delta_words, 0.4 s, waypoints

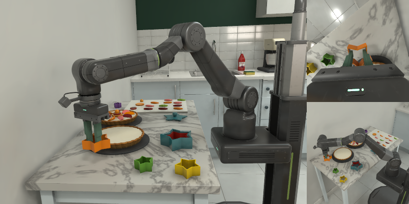R -203 290 731, 0 100 0, -83 0 55, 30. Base. Camera 381, -1 23 97, 100 4 0

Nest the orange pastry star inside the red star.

R right 91 up 4 away 47 cw 9 open 3 B500500500
